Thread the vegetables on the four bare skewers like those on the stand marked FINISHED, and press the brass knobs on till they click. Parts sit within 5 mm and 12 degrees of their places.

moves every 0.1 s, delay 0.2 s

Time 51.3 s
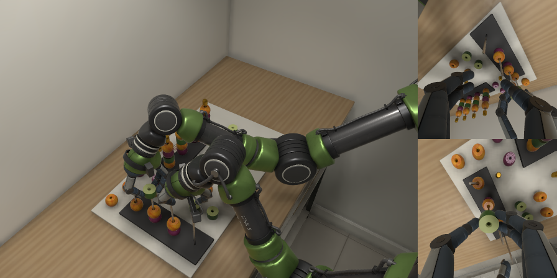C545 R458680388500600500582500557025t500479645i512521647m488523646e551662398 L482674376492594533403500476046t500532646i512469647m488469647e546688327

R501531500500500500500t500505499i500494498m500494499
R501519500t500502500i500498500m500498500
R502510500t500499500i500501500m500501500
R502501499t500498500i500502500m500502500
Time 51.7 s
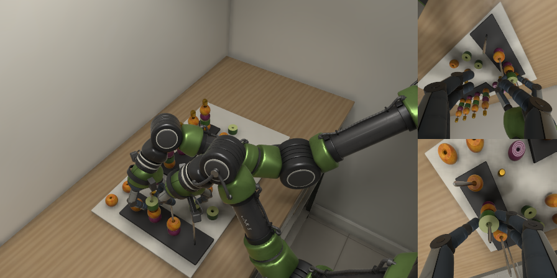C545 R457695388500600500582500557026t500479645i512521647m488523646e554666398 L482674376492594533403500476046t500532646i512469647m488469647e546688327

R501493499t500497500i500504500m500504500 L502500501
R501477500t500496500i500504500m500504500 L507505506
R502462502500501500500t500493500i500507500m500506500 L514510513500502501500
R508448509500502500500m500503500 L522517521500503501500
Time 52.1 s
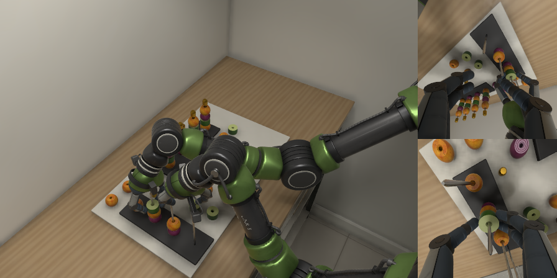C545 R458697388500600500582500557030t500477645i512523647m488525647e555667398 L482674377492594533403500476046t500532646i512469647m488469647e546688327

R514443519500503500500 L527521526500504500500
R524454534500505500500t500498500 L530523529500505500500
R531470546500507499500 L531524531500505500500
R537490555500509499500 L531525531500505500500
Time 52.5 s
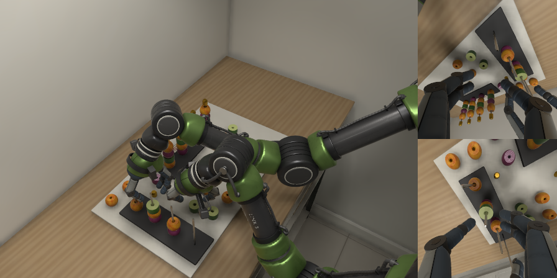C545 R459682390500600500583500556042t500470645i512530647m488530647e552663399 L488679383493594533402500479046t500532646i512469647m488469647e551690326

R539504558500509499500t500499500m500501500 L531525531500505500500
R540512558500510500500 L531525531501505500500
R540514558500509500500 L531526530501505500500
R540514557500509500500 L530527528501505500500
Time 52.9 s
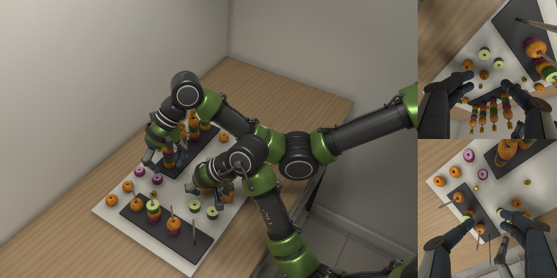C545 R468675405500600500587500549043t500469645i512530647m488530647e557668407 L497686392494594533401500484046t500532646i512469647m488469647e558692326

R540514557500509499500 L527529525500504500500
R539515557500510499500 L519528518500503500500
R539515557500510499500 L510525509
R539515557501509500500 L503517502
